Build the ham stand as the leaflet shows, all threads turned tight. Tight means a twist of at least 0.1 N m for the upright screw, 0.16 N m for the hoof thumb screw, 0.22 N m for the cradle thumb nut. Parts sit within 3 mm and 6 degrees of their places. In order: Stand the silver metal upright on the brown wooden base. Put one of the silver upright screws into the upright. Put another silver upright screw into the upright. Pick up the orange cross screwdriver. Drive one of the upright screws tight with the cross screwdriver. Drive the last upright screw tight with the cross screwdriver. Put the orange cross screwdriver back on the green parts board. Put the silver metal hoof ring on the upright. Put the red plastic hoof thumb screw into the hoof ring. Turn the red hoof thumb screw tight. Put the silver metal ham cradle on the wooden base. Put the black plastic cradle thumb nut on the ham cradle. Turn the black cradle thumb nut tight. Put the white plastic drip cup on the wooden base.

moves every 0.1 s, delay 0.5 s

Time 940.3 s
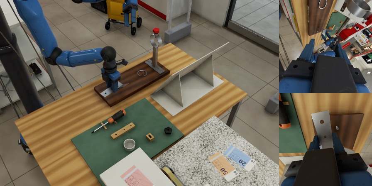C546 R464748502500600499434500575040e389708521 L488699580499563422555435447062e410676626

hold
hold
R500499500500501500500
R500501500500501499500
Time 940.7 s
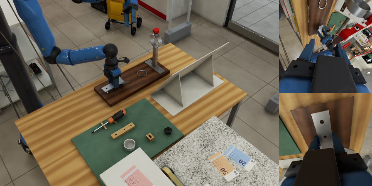C546 R465754511499600500438500579040e387708523 L488699580499563422555435447062e410676626

R501503500500501499500
R500504500
R500504500
R500505500
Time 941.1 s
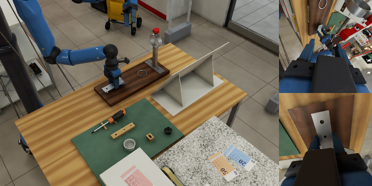C546 R465754511499600500439499579040e387708522 L488699580499563422555435447062e410676626

R500504500
R499504500
R499504500
R499504500
